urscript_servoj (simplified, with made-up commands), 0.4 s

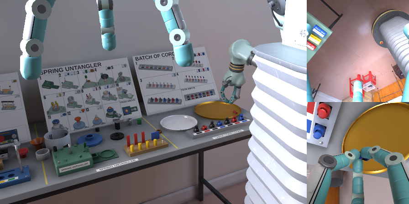R joints -29 15 72 114 78 -129 69, 37 -605 86, 5 -19 -98, 22 -96 20, 5, tips 0 -5 146, 11 7 146, -11 6 146. L joints 122 37 -109 80 -105 118 -90, 539 260 496, 0 0 -100, 0 -100 0, 142, tips 0 82 147, 71 -41 147, -71 -41 147. Torso joints 471. Base. Camera 536 581 553, -12 -93 -34, -99 15 -5
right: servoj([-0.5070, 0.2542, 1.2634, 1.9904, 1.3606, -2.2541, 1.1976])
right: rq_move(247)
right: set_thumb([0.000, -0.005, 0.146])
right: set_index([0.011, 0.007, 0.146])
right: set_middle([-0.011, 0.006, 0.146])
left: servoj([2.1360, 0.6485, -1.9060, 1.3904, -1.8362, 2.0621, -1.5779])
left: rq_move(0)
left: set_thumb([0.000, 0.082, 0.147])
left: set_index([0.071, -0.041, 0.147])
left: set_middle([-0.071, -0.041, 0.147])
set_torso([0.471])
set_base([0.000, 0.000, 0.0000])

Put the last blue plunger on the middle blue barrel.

right: servoj([-0.6356, 0.0522, 1.0520, 2.2271, 0.8339, -1.6749, 0.2001])
right: rq_move(255)
right: set_thumb([0.000, -0.001, 0.144])
right: set_index([0.006, 0.004, 0.143])
right: set_middle([-0.006, 0.004, 0.143])
left: servoj([2.1364, 0.6490, -1.9058, 1.3914, -1.8362, 2.0622, -1.5773])
set_base([0.000, 0.000, 0.0006])
